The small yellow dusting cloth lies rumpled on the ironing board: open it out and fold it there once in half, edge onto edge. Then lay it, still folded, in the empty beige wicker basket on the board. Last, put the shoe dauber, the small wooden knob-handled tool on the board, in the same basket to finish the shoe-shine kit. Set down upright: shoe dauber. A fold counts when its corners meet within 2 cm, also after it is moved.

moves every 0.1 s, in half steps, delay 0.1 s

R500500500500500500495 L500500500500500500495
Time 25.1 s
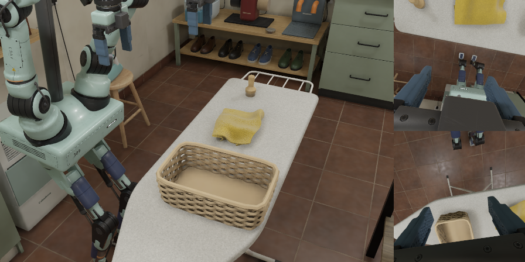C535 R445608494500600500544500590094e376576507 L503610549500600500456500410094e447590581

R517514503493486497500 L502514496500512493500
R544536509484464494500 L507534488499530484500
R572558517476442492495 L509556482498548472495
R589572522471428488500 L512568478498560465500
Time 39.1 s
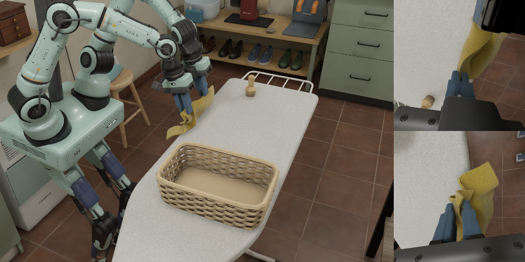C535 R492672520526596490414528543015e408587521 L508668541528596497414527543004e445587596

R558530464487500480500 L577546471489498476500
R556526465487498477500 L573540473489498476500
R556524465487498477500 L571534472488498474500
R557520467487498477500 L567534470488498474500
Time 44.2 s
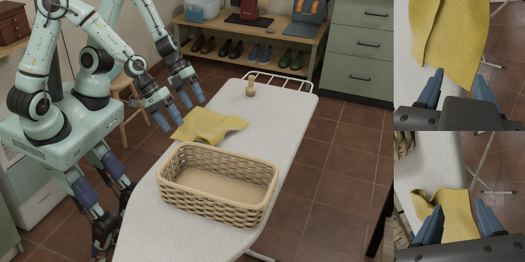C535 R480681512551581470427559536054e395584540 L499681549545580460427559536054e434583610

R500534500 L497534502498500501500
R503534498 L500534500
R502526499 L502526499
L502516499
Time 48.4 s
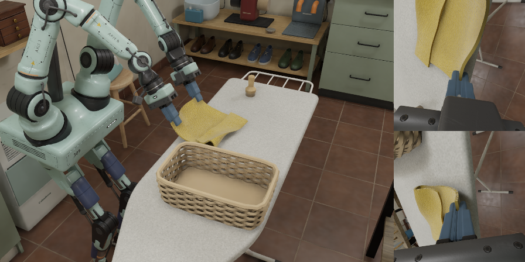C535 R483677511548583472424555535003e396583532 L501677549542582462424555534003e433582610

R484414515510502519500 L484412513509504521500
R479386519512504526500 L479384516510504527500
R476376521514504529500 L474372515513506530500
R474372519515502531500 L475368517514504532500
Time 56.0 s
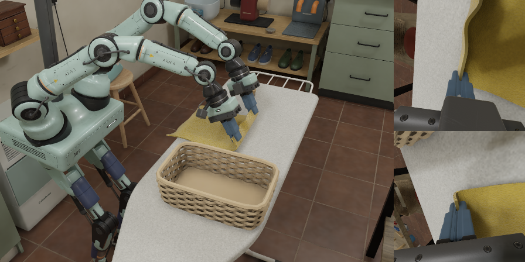C535 R532680491543586473423551538003e433613518 L550680528537585462423551538003e465606585

L509500496498500497500
R502500499
L500500500499500498500
hold
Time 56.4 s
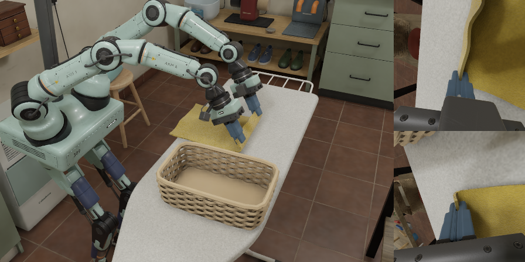C535 R534680490545585472424553538003e435616518 L552680527539584461424553537003e467608584

R500500500499500498500
hold
hold
hold
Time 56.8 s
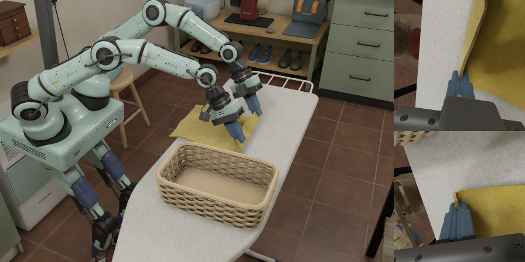C535 R534680490545585472424553538003e435616518 L552680527539584461424553537003e467608584

hold
hold
hold
hold
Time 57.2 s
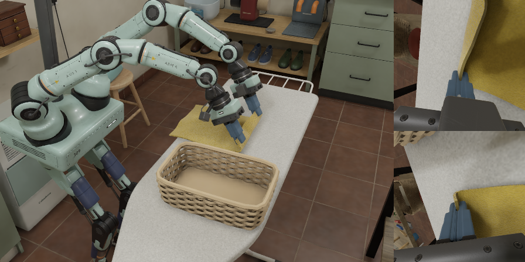C535 R534680490545585472424553538003e435616518 L552680527539584461424553537003e467608584

Le497498492
Le493496483
Le490494473
Le487492470
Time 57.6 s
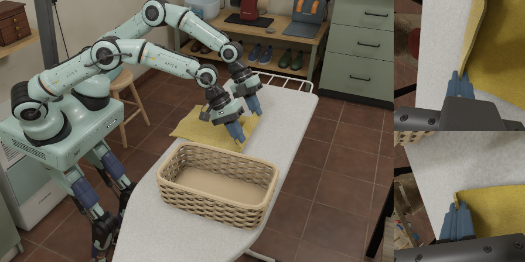C535 R534680490545585472424553538003e435616518 L552680527539584461424553537003e467607584

Le486492468
hold
hold
Re499500488
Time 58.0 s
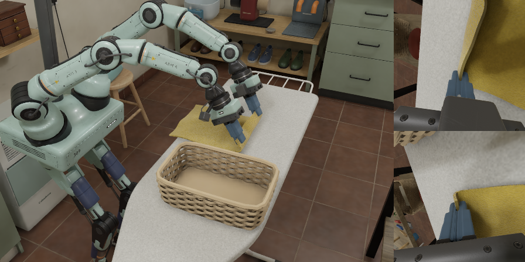C535 R534680490545585472424553538003e435616518 L552680527539584461424553537003e465606579

R502498499 L500498500
R501488497500500500500 L502490499
R497474499 L497476499500500500500
R483450507501498502500 L481450508501500502500
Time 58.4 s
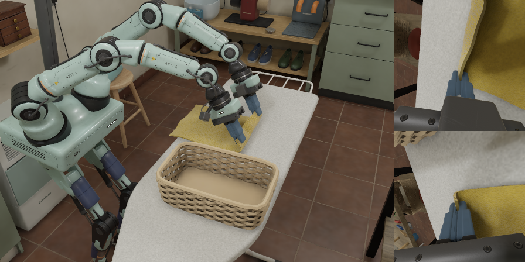C535 R534679490545585472424553538003e435616516 L552680527539584461424553537003e464607578

R463432517501498504500 L462430518502500503500
R443422526502498506500 L441420527503498505500
R429422535 L428424533
R418434540 L417434538
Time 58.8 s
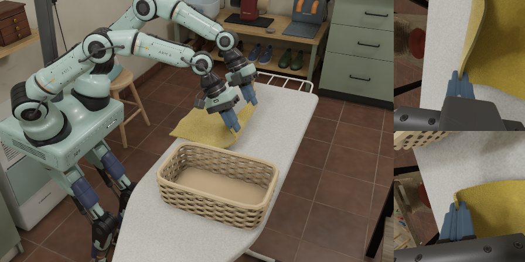C535 R528669492544586473423551537003e430609516 L546669530538585462423551538003e460600581

R413446543 L413446543
R407466545499500498500 L408464546499500498500
R406484546497500495500 L407484547497500495500
R406506546496500491500 L406506546494500492500
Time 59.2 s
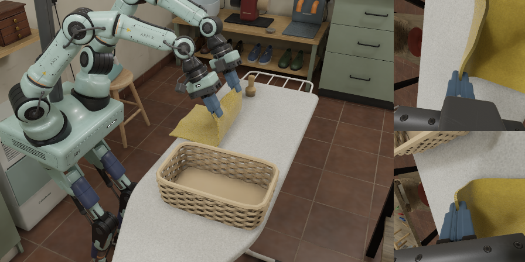C535 R514661499544586473422551537003e418595519 L532661536538585463422551537003e448590590

R408522546495500489500 L410522545495500489500
R413534543495500489500 L413534543494502487500
R418544540495500489500 L420542539494502487500
R433550533493502490500 L430550532495500489500
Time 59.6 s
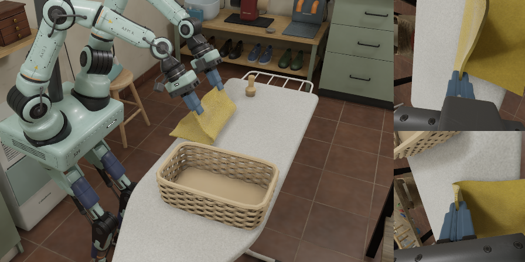C535 R500664506549582471426557536003e404586524 L518664544543581460426557536003e438584602

R444556528494500492500 L443556526494500492500
R457560522494500492500 L454560521496500493500
R462562518497500492500 L463564517496500493500
R468560517496500493500 L468562517e503496483
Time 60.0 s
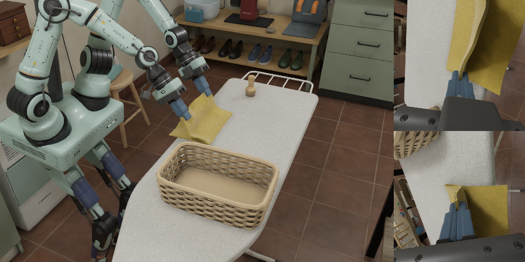C535 R491673510553579469429561534003e398584534 L509673548547578458429561534003e433583609

R469556515496500493500 L470556513497500495500e503494469
R478542510 L476540511498500494500
hold
hold
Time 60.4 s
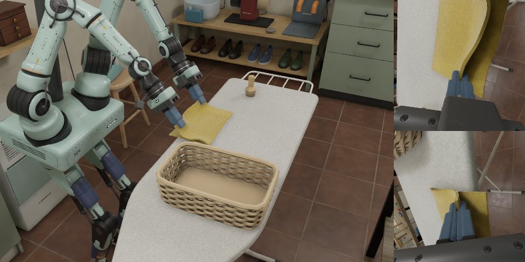C535 R486681513555577467431564533003e398588545 L504681550549576457431564533003e434582606

hold
hold
hold
R500500500
R500500500502500499510 L500500500500500500510
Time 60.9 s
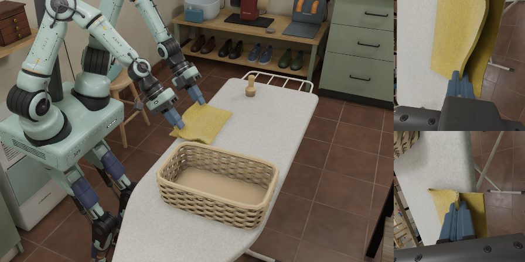C535 R486682513555577467431564533003e398588546 L504682550550576457431564533003e434582604

R500500500502500499507 L502502499500500500507
hold
hold
R500500500500500500510 L500500500500500500510
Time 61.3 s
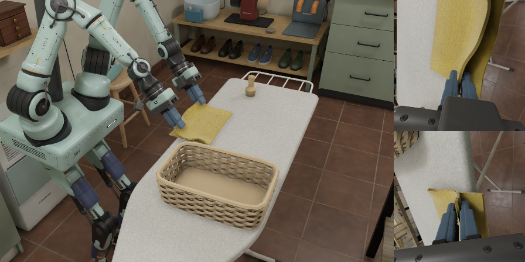C535 R486682513556577468431564533010e398588546 L504682550550576457431564534010e434582604

hold
hold
hold
hold
Re501498494
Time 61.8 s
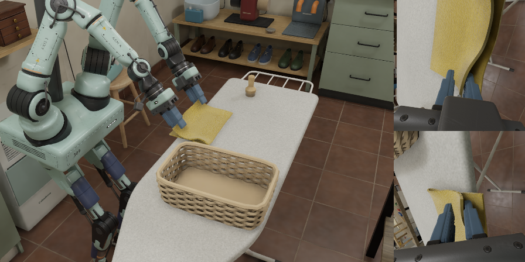C535 R486682513556577468431564533020e398588546 L504682550550576457431564534020e434582604

Re502496489
Re502494482
Re503492476
Re502490470
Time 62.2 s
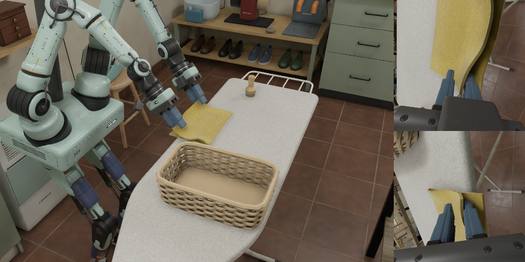C535 R486682513556577468431564533020e398588545 L504682550550576457431564534020e434582604

Re502490467
R495498503 L495498503
R489496505e491492487 L490496507
R484496508e486492497 L484494508
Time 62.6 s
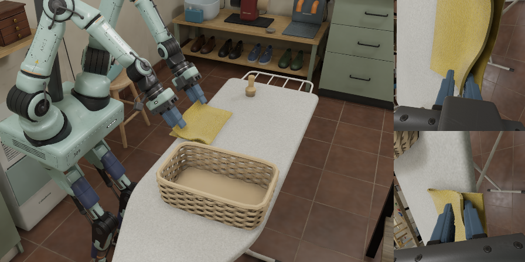C535 R486682513556577468431564533020e399586540 L504682550550576457431564533020e434582604

R482496509e484494501 L482494509
R482494509e483494504 L481494508
R486496507e487494499 L484496506
Re493494490 L491498504
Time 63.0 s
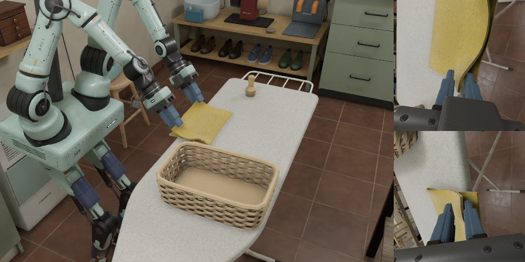C535 R483681514556577468431564533020e396585540 L501681552550576457431564534020e432581607

Re499494481
R497500502497502499506 L498500501497500499506
R492496503493506500500e498498497 L492496503494504499500e494498506
R487494506490508499500e494500509 L485494503493506500500e487496506
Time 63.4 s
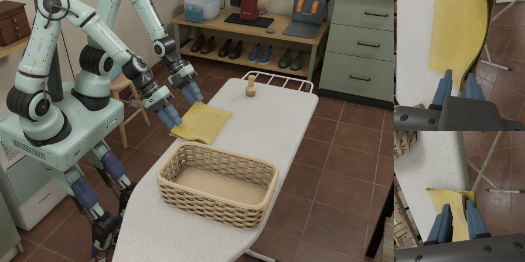C535 R482681515556576467431564533026e395584538 L500681552550575457431565533026e431581608

R484492508488510501500 L481494503491508501500
R483494507488510501500 L481494503491508501500
Re499498496 L485498503
Re506496477
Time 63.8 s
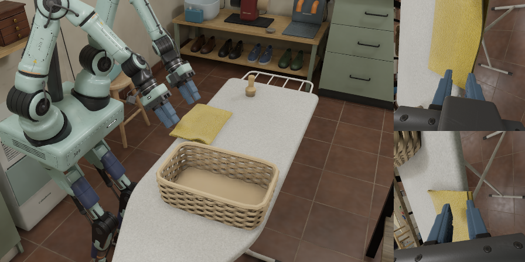C535 R479680516554574460433566533026e394584540 L497680553548573451433566533026e429580608

R498500501496504501511 L497498499496504501511
R499498498482516502500e519512511 L496498493484512498500
R496498501468528502509 L489498491474522498507
R494508502459536503500 L486510490470524498500
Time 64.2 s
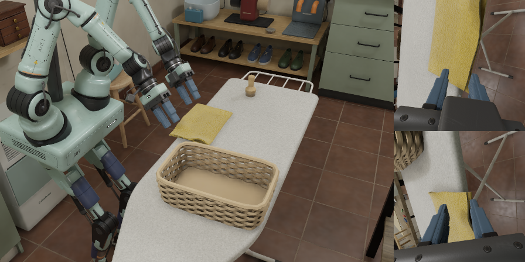C535 R479680516551572453434568532044e395584538 L496679552546570446434568532044e428580609

R494522502463532503500 L489522491473522499500
R499536498475522502500 L496536491480516499500e565552572
R503542498 L501542494e563556573
R503534498 L503532498e543544558
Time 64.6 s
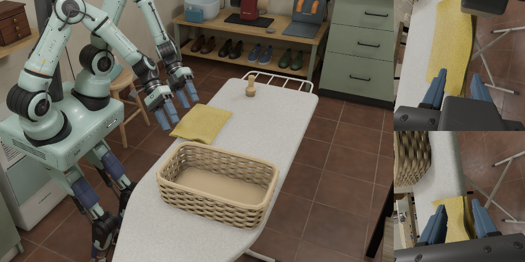C535 R478683516541562433438573530044e401592550 L495683550539562432438573530044e436585616

hold
hold
hold
hold
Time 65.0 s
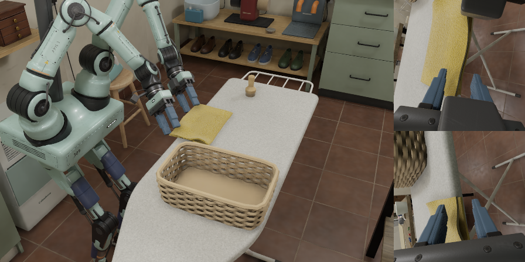C535 R478686516540561432439573529044e404595554 L495686550539561431439573530044e441591623

R502500499 L502502499
R513502494 L513504494
R527504487 L524506486
R538506482 L536506481e534534526
R540506481500500500496 L538506482501498502496e533534521
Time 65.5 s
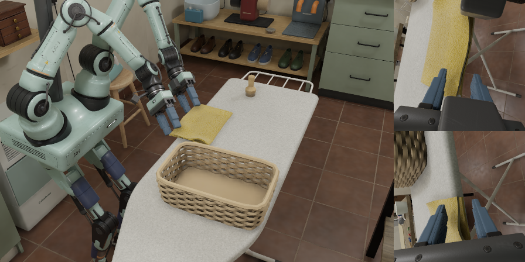C535 R480687515540561432439573529044e405596553 L497687550539560431439573529044e443592624

R529496486 L529494486
R513484491500498500490 L514482493500498500489
R502476499 L502474499
R494474502500500500485 L495476503500500500490
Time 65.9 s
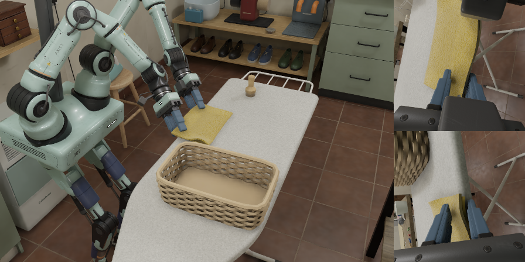C535 R485687513540561432438573529030e408597551 L501686547539561431438573529029e446596627

R492480503500500500500 L493482504500500500486
R495484503500500500493 L493486504500500500481
R493488504500500500485 L491488504
R491490504 L491490504
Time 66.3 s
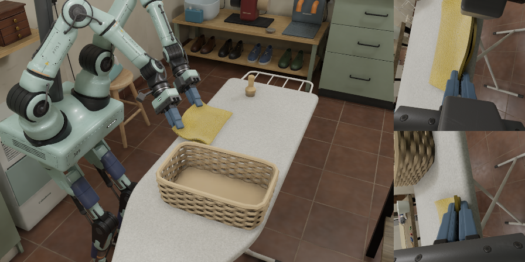C535 R484683513540561432438573529008e406595550 L501683548539561431438573529007e443594628

L492494503
hold
hold
hold
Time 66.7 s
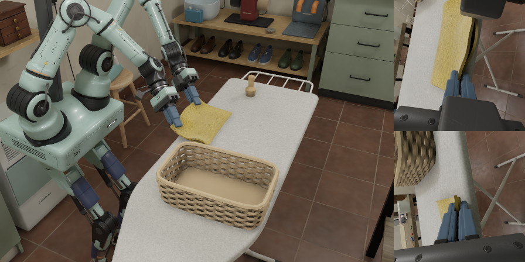C535 R483682513540561432438573529007e405594549 L499682548540561431438573529007e441593628

R500498500 L500498500
R503486501499500498500e504484492 L503486498e505500518
R506468498e511462483 L506466498499500498500e510486527
R508448497e517438475 L509446496e513468527
R508438494e521426470 L508436497e513450520
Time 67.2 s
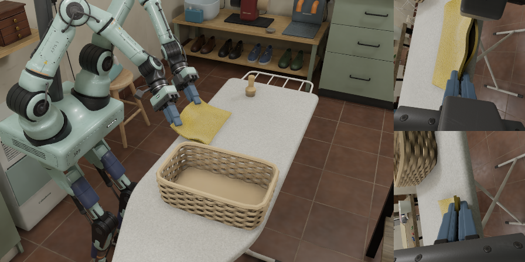C535 R483680513541561432439574529007e406592548 L500680548540561431438573529007e441593630

R505442497e523424470 L505440497e513440508
R498456501e526432473 L497456502e514442500
R491478504e522454476 L492478506501500502500e510462501
R492494506 L492494506e506482501
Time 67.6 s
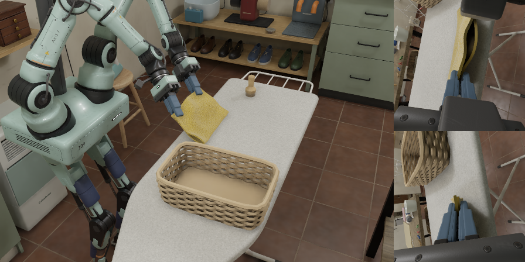C535 R484670513541561432439574529007e409581543 L501670547540560431439574529007e443584632

R492504503501500502500 Le499498503
L492500503
hold
hold
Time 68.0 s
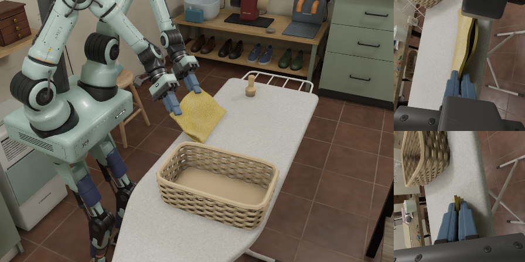C535 R483670513540561432438573529007e411578542 L499670548539561431438573529007e444582632

R505498497
hold
hold
hold
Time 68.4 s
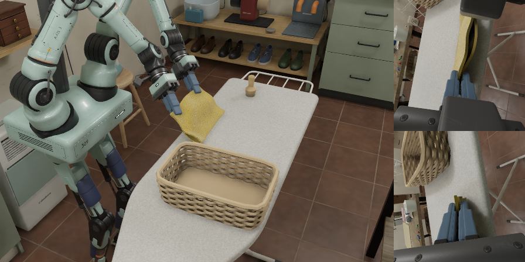C535 R483670513540562432438573530007e411578541 L500669548539561431438573529007e444582632

hold
hold
hold
hold
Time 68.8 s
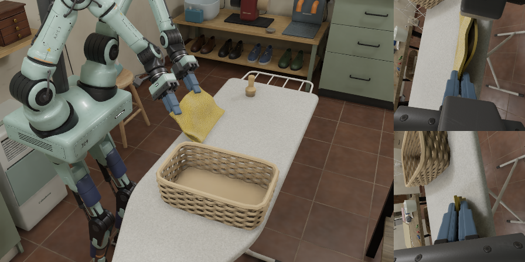C535 R483670513540561432438573529007e411578541 L499669548539561431438573529007e444582632

hold
Le504512517
hold
L501500502e504522528
Le504520524
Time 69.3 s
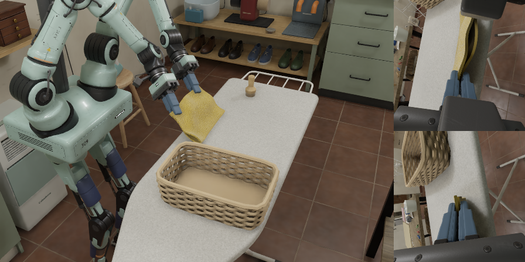C535 R483669513541561432439573530007e411578541 L499669548540561431438573529007e444583633

Le504522524
hold
Le503514515
R502498499 L501498497
